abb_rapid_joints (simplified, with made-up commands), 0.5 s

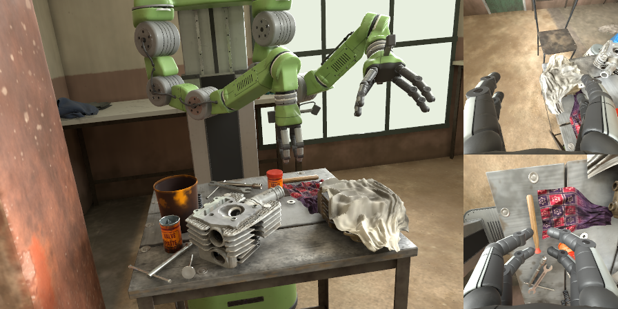R joints -47 2 61 53 62 -150 114, 408 151 86, 4 4 -100, 100 -9 4, 21, tips 18 -19 146, 18 19 146, -18 19 146, -18 -19 146. L joints 32 -21 85 65 68 -110 92, 576 347 237, 72 -18 -67, -24 -97 0, 126, tips 18 74 147, 18 -74 147, -18 -74 147, -18 74 147. Torso joints 556. Base. Camera 1329 -104 398, -95 9 -29, 12 99 -9
T_ROB_R: MoveAbsJ [-46.9,2.5,61.3,53.3,62.0,-150.5,114.2], v10, fine, tool0;
T_ROB_R: g_MoveTo 21.3;
T_ROB_R: Set_thumb [18.4,-18.7,146.4];
T_ROB_R: Set_index [18.4,18.6,146.3];
T_ROB_R: Set_middle [-18.4,18.6,146.3];
T_ROB_R: Set_ring [-18.4,-18.6,146.3];
T_ROB_L: MoveAbsJ [31.7,-20.8,84.8,64.7,67.9,-110.4,91.8], v10, fine, tool0;
T_ROB_L: g_MoveTo 126.1;
T_ROB_L: Set_thumb [18.4,74.0,146.6];
T_ROB_L: Set_index [18.4,-74.0,146.6];
T_ROB_L: Set_middle [-18.4,-74.0,146.6];
T_ROB_L: Set_ring [-18.4,74.1,146.6];
Set_torso [555.5];
Set_base [0.0,0.0,0.0];

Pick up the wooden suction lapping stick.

T_ROB_R: MoveAbsJ [-49.3,6.9,58.3,47.6,60.4,-148.0,110.3], v60, fine, tool0;
T_ROB_R: g_MoveTo 21.0;
T_ROB_R: Set_thumb [18.4,-18.3,145.9];
T_ROB_R: Set_index [18.4,18.7,146.2];
T_ROB_R: Set_middle [-18.4,18.7,146.2];
T_ROB_R: Set_ring [-18.4,-18.7,146.2];
T_ROB_L: MoveAbsJ [31.6,-21.2,84.1,65.2,67.5,-109.6,91.1], v10, fine, tool0;
T_ROB_L: Set_index [18.4,-74.1,146.5];
T_ROB_L: Set_middle [-18.4,-74.1,146.5];
Set_torso [561.6];
Set_base [-0.1,0.0,0.0];
